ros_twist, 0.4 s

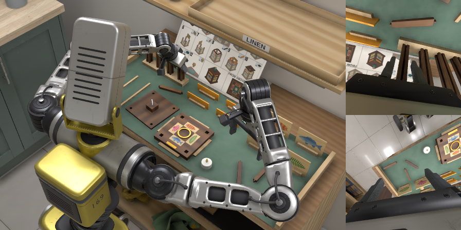R 322 -321 261, 0 0 -100, 34 94 0, 110. L 653 141 94, 49 -5 -87, 9 100 0, 42. Base. Camera -459 -611 1235, 56 40 -73, 58 -82 0

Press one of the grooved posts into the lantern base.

right_twist: {linear: {x: 0.000, y: 0.000, z: 0.000}, angular: {x: 0.00, y: 0.00, z: 0.00}}
right_gripper: {position: 0.110}
left_twist: {linear: {x: 0.030, y: -0.004, z: -0.007}, angular: {x: 0.00, y: -0.01, z: 0.00}}
left_gripper: {position: 0.030}
cmd_vel: {linear: {x: 0.000, y: 0.000}, angular: {z: 0.000}}
